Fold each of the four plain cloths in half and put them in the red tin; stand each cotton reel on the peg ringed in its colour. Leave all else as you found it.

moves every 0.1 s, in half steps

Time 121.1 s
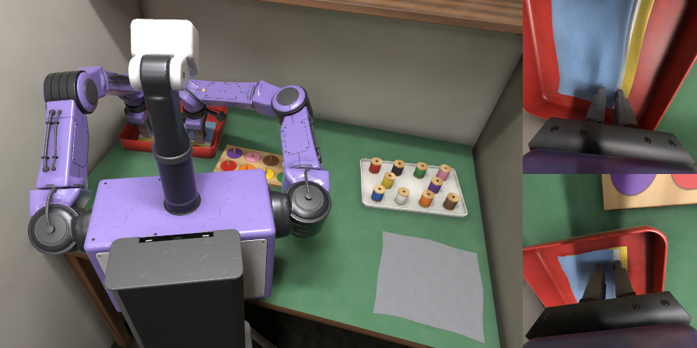C545 R453718511503598520487521403020e522647458 L407717517503598520487521403020e399622433

R499482491 L498482489
R499476491 L499478491
R500472493 L498476494
R499472496 L499478496
R498464494498504501500 L499474498500502500500
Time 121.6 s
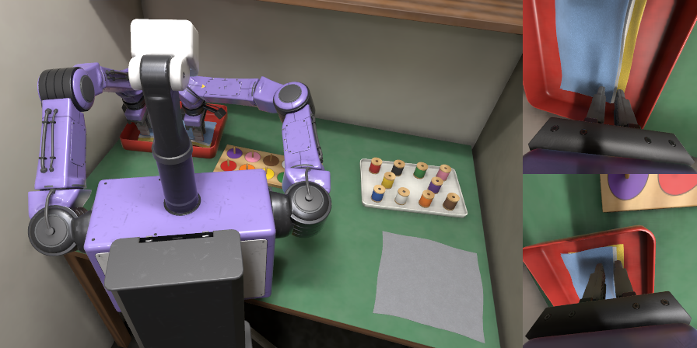C545 R453713509503598521487521403020e523644458 L406713515503598521487521403020e399618431

R498454489497506502509 L500468500496506501509
R497448481492514503500 L501462497492514503500
R494450473486522504513 L502460496486522504516
R492454462482528505500 L501460494484528505500
R489462454482530505506 L501462494482528505506
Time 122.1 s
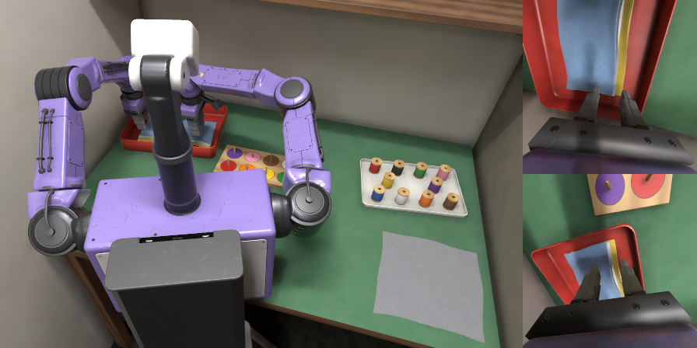C545 R452702505502599513475514404037e523639456 L406705515503599514475514404037e398618430

R488472453482528505500 L502466496482526505500
R488482456484524505500 L502470496484524505500
R490490463488518503500 L503476498488520503500
R495494470489514502500 L503482498491514504500
R495496477494510502500 L503488498494510502500
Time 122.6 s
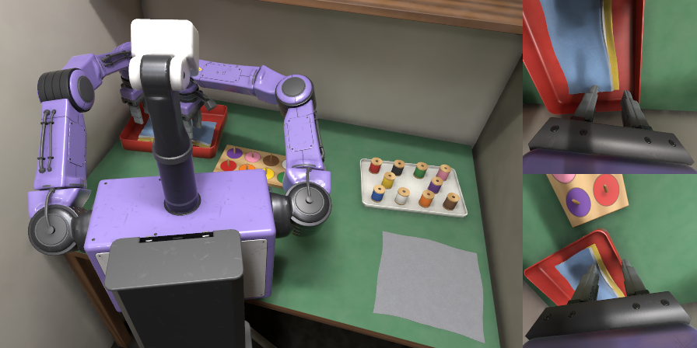C545 R449698495501600502459502409043e523638456 L407699514501600502459502409043e398620432

R496498486495508503500 L504492499497506502500
R497500492
hold
hold
hold
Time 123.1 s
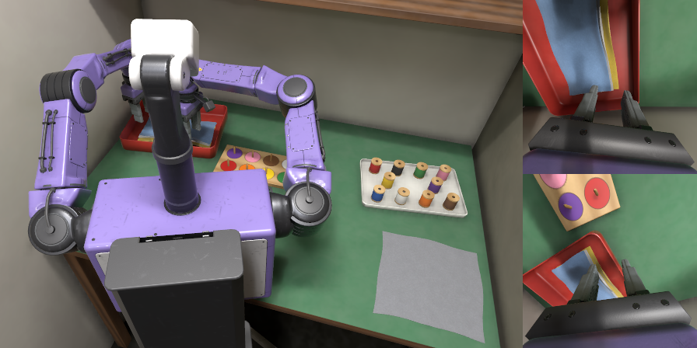C545 R449698494499600500456500410043e524638456 L407698514500600501456501410043e399621433

B497500500
B488500500
L501498497 B475500500
B462500500
R502494492502500499500 B451500499
